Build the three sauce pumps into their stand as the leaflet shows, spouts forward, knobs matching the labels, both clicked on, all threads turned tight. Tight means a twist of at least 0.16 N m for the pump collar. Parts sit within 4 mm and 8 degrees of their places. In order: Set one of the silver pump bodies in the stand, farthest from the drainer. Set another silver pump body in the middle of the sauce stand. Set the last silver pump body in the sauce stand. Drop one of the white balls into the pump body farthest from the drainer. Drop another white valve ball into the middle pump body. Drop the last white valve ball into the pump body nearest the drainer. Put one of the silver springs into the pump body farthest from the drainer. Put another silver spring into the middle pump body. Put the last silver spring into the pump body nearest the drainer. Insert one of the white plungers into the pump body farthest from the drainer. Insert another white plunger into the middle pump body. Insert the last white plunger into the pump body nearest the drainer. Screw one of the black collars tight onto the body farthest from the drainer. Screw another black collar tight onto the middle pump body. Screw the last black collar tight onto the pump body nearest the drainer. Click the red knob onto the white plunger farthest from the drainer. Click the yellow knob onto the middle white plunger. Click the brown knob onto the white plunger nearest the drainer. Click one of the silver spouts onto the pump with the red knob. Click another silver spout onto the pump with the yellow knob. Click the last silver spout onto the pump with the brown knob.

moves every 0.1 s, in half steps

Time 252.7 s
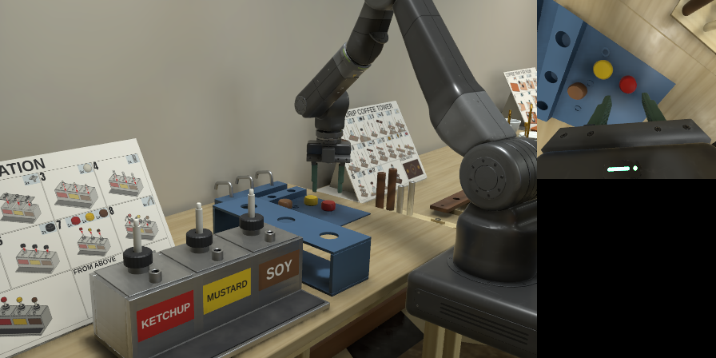C516 R536610609500600499599500488054e558483549

R514508525
hold
hold
hold
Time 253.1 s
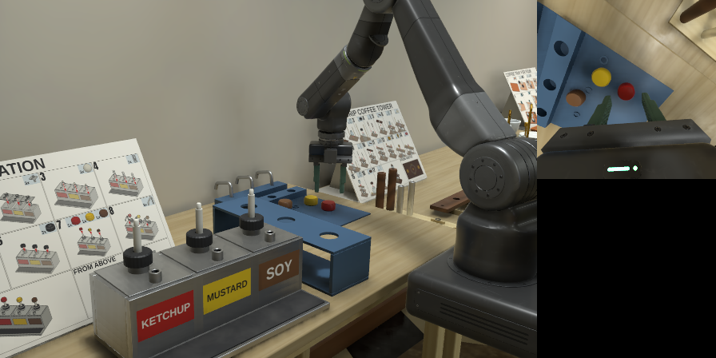C516 R537611611500600500599500488054e559484551

R499498498
hold
R500504497
R499516496
R499528496
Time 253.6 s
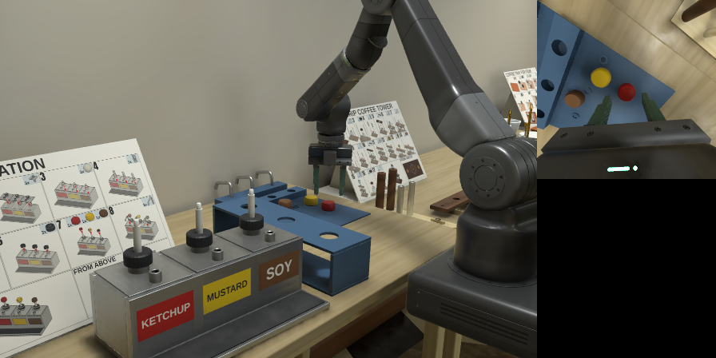C516 R537612611500600500599500487054e558485552

R499536496
R500538497501500502500
R500530497
R500518497
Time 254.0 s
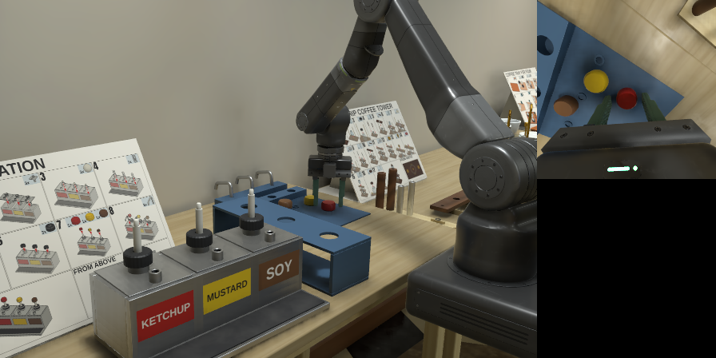C516 R537620610500600500599500487054e556489555

R500508497
hold
hold
R500498500500500500460
R500498500500500500460
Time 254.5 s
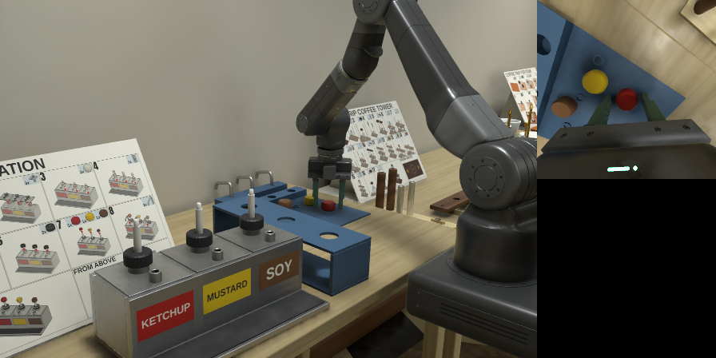C516 R537621610500600500599500488054e555490555

R502498499500500500460
hold
R500498497500500500460
R500498497500500500490
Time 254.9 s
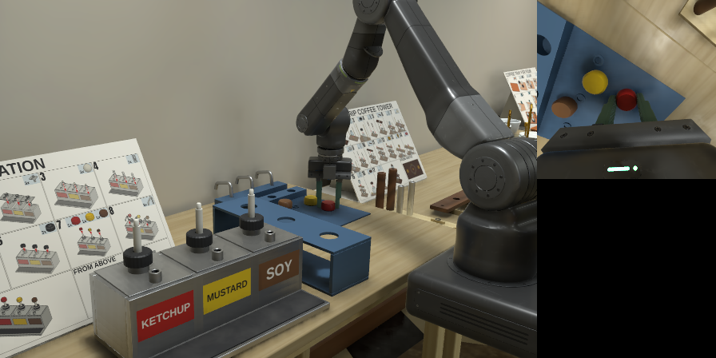C516 R537621610500600500599500487036e555490556

R499498498500500500490
R500498500500500500490
hold
hold
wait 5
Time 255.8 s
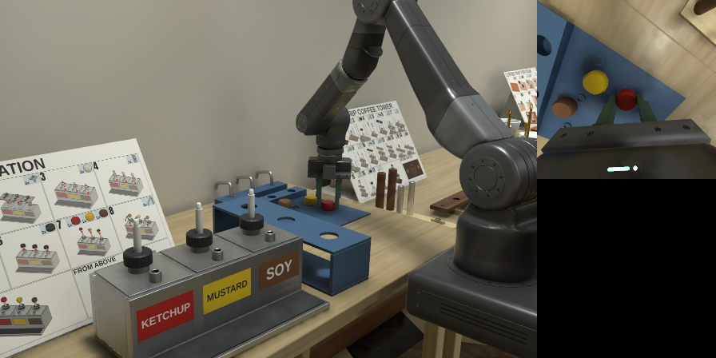C516 R537621610500600500599500487036e555490556

R501498494
hold
hold
hold
R498480494
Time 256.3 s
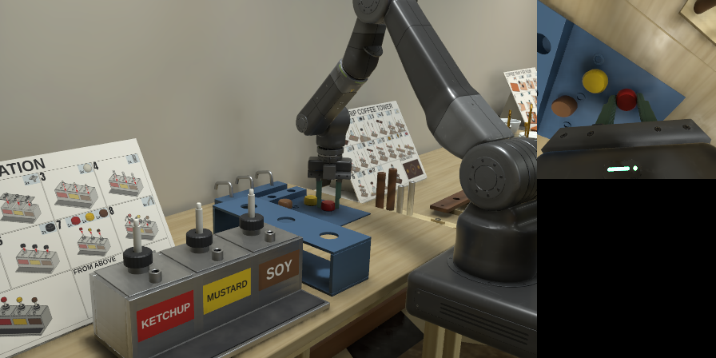C516 R537621610500600500599500488036e555490555

R495462486
R480444465500498500500
R467436440
R457438424500498500500
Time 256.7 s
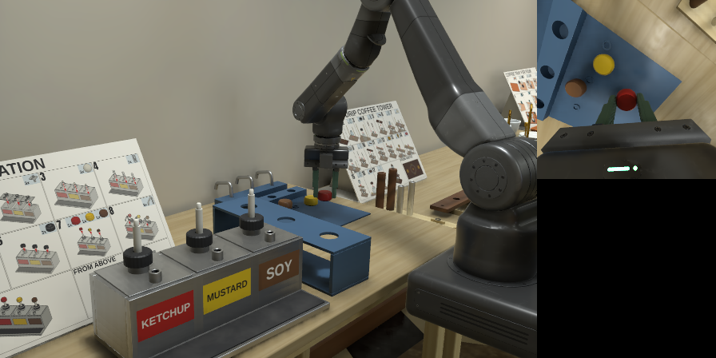C516 R534612605500600500599500488036e556482546

R454444417500498500500
R453450415
R452454414498498501500
R450456412498496501500
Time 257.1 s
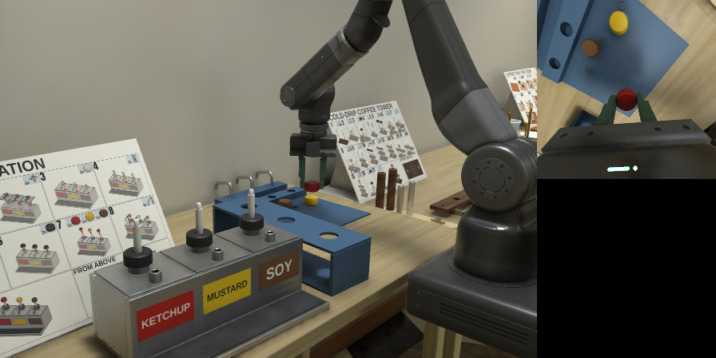C516 R522600585500600500599500490036e557474531

R450458412
R452460411500498500500
R449462410
R449464410498498501500
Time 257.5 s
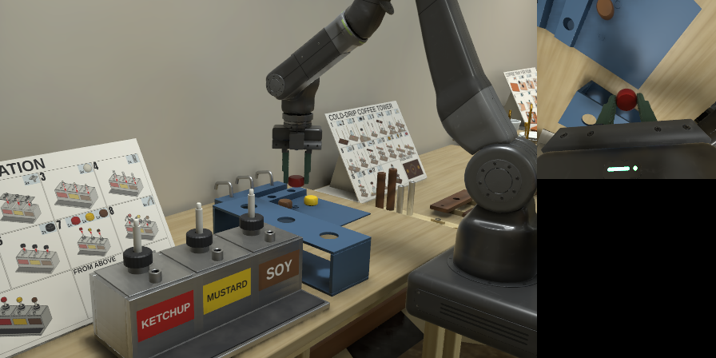C516 R513592568500600501600500491036e558468518

R449466410498496501500
R451466409
R451466409
R451466409498498501500
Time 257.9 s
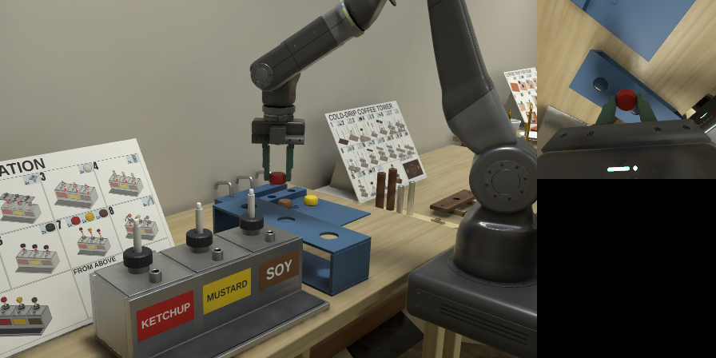C516 R501585549500600500600500493036e559466507

R449468410
R449470410500498500500
R448470409500496500500
R448472409
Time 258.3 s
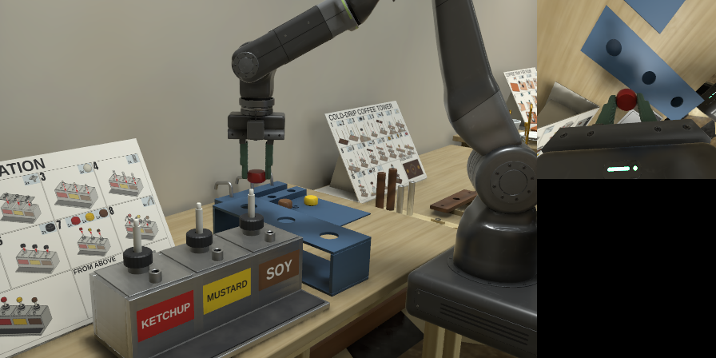C516 R488578527500600501600500495036e558465498

R451472409498498501500
R451474409498498501500
R448474409498498501500
R448476409
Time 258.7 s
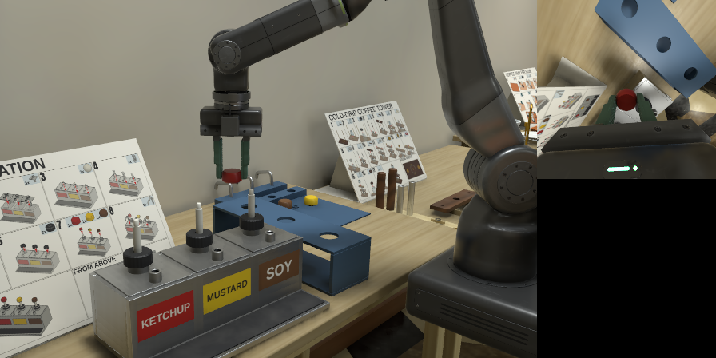C516 R477572507500600500600500497036e555466491

R450476408500496500500
R450478408
R448478409498498501500
R448480409498498501500
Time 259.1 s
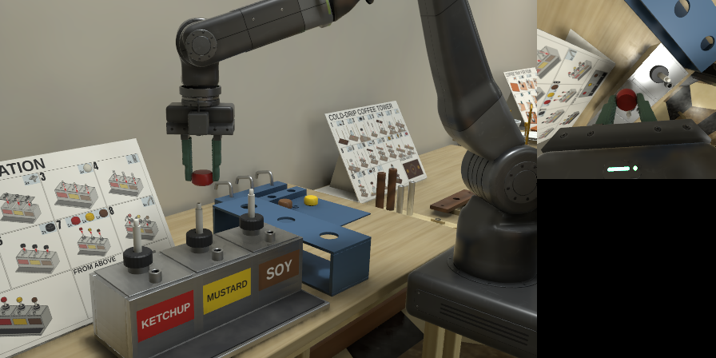C516 R467568490500600501600500499036e549469483

R448482409
R450486408498496501500
R450490408
R448496409
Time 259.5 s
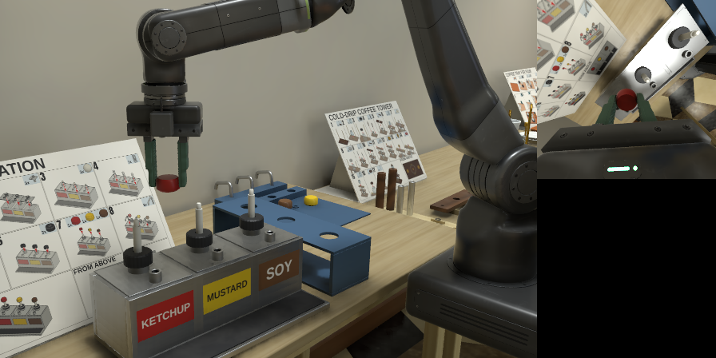C516 R454564467500600500600500501036e541475475

R452504414500500500500
R465514438
R482520466
R495514486
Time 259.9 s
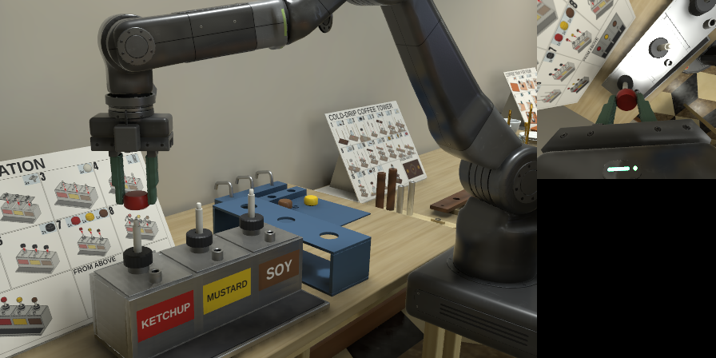C516 R446567453500600501600500501036e534482467

hold
hold
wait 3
R502498503
R504498505
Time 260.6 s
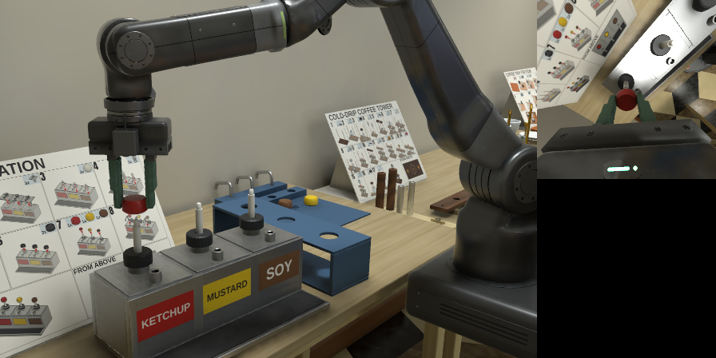C516 R445568453500600500600500501036e534483467

hold
hold
hold
R500502503
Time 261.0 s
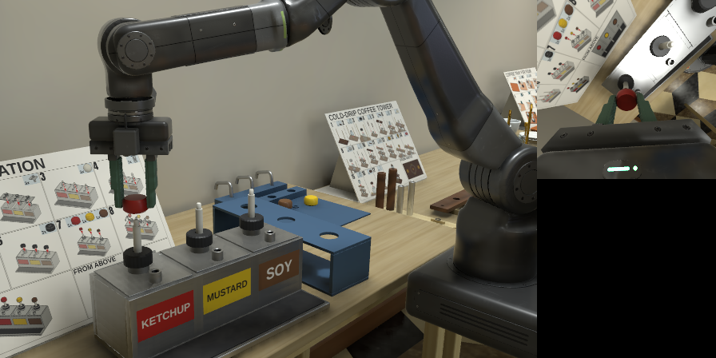C516 R446568453500600500600500501036e534482467

R499506506
R501514504
R504518502
R503522500
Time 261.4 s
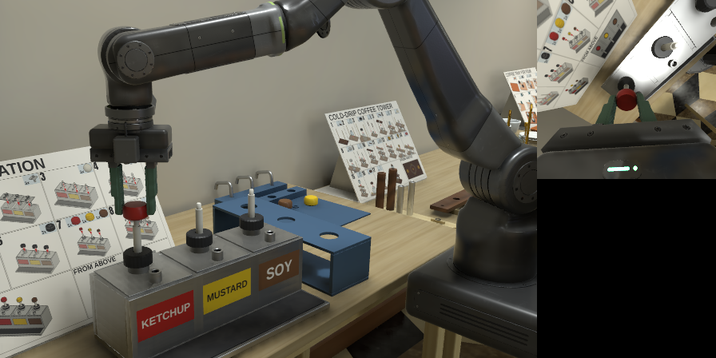C516 R445571454500600500600500501036e533483467

R503524500
R503526500
R503524500
R503530500
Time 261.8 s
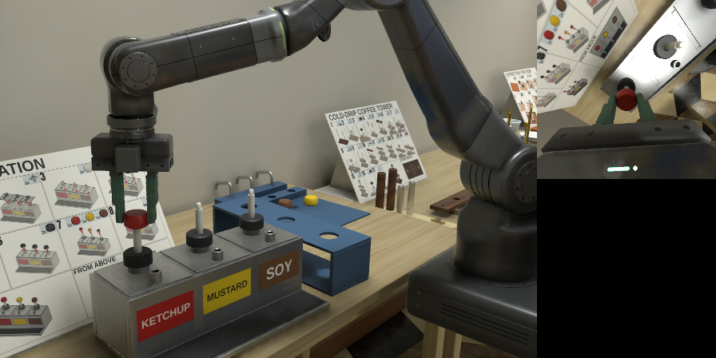C516 R445574454499600500600501501036e532484467

R503538500
R502538499
R503538500
hold
hold
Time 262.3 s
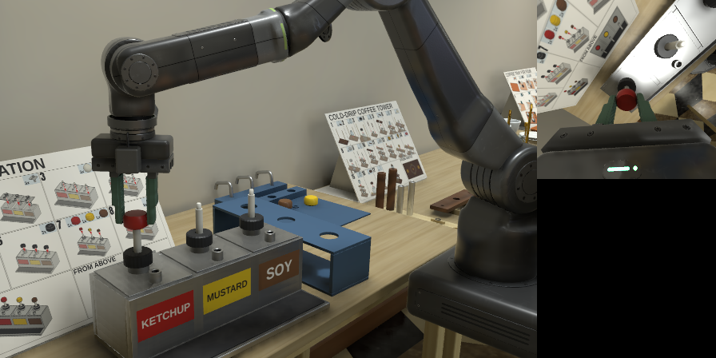C516 R445575454498600500600502501036e532484467

R503518500
R503502500499500496516
R504498502
R504498502
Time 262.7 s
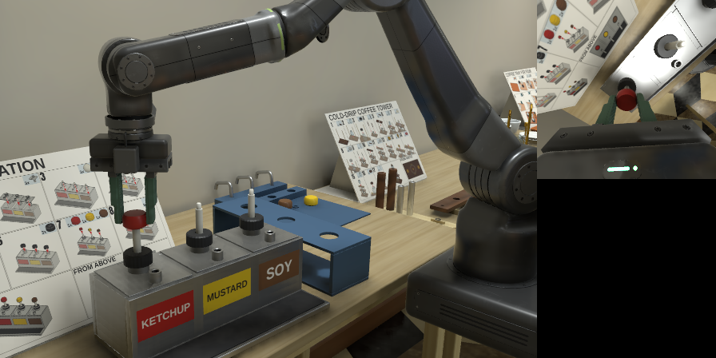C516 R445574454499600500600501501036e532484467

hold
hold
hold
R503494500
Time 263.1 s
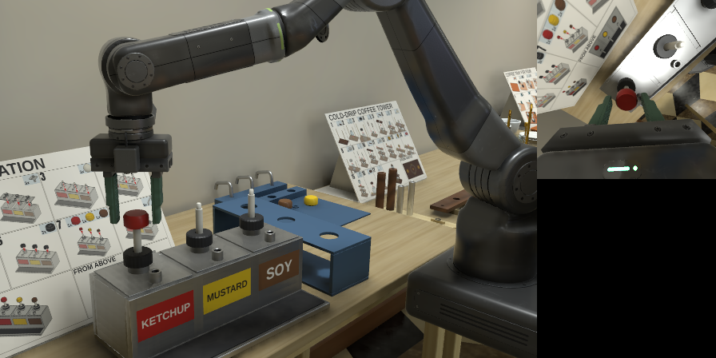C516 R445574454500600500600500501052e532484467

R503478500
R502458503
R509434516
R518424534
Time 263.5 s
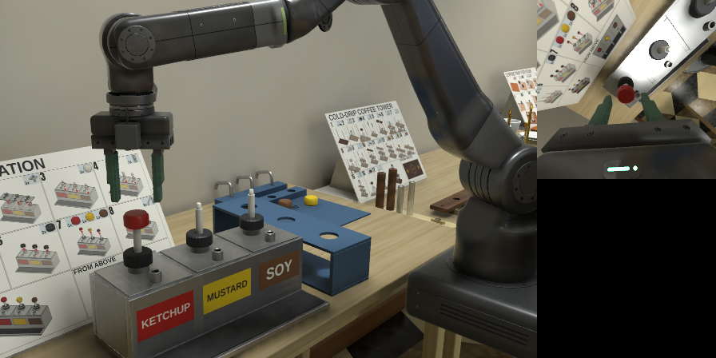C516 R446564456500600500600500501052e534482469

R534446565
R546480590500498500503
R550504602
R550514602
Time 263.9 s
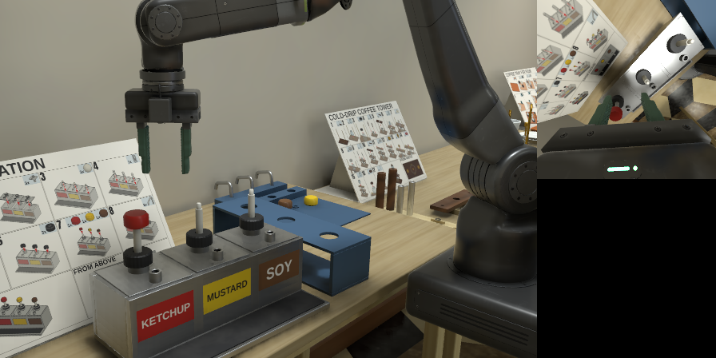C516 R454560472500600499600500502052e543474477

R549520601
R549522601
R551524600
R551526600
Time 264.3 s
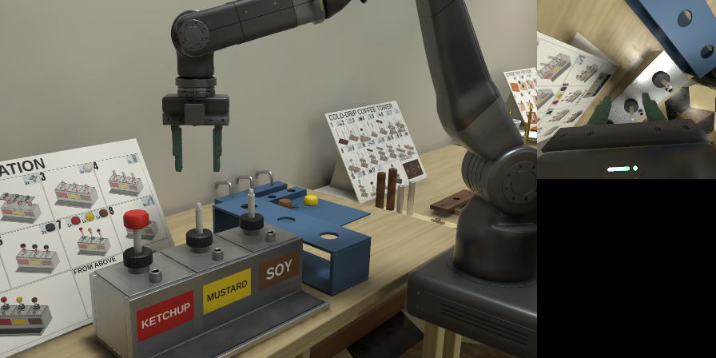C516 R466566497500600499600500502055e549469486

R551528600
R549528601
R548528599
R550530598502498499500
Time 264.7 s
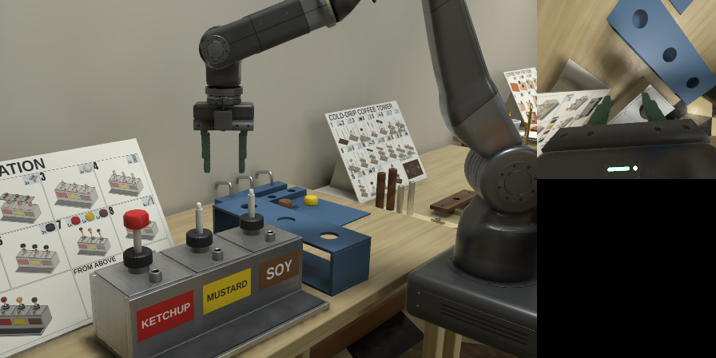C516 R476572518500600499600500502055e553467494

R550530598
R550530598
R550532598
R550534598
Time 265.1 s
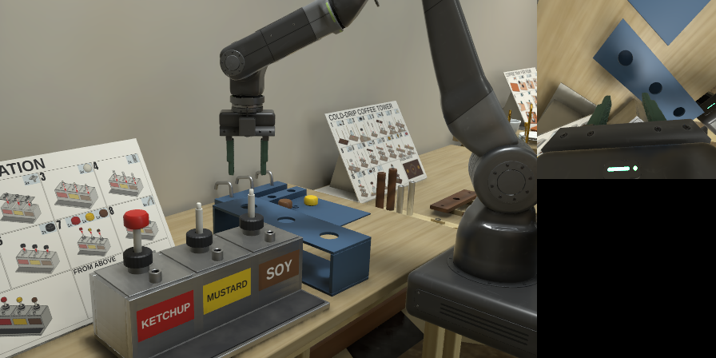C516 R486579539500600500600500503055e554467503

R550534598
R548534596
R548534596
R548534596501498502500
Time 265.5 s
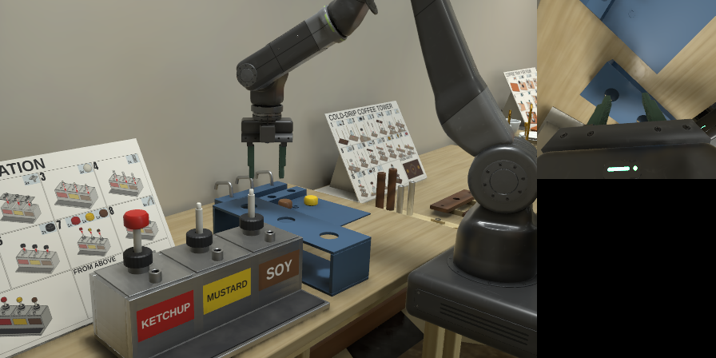C516 R497587560500600499600500503055e553470513

R548534596
R548534596
R548536596
R548536596
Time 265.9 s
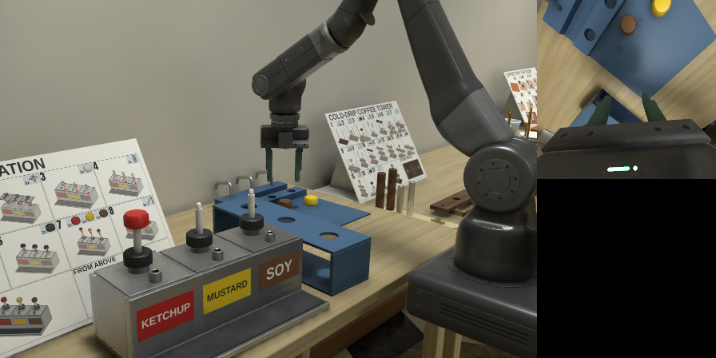C516 R507595581499600499600501503055e552474526

R548536596
R547536595
R547536595502498499500
R547536595
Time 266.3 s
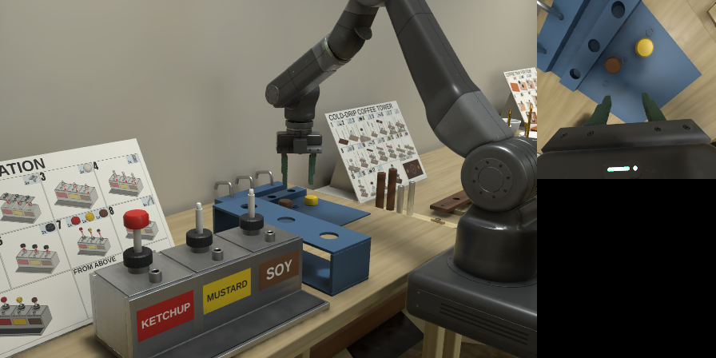C516 R516602600500600500600500504055e551481541

R547536595
R545536589
R535528569
R524518545
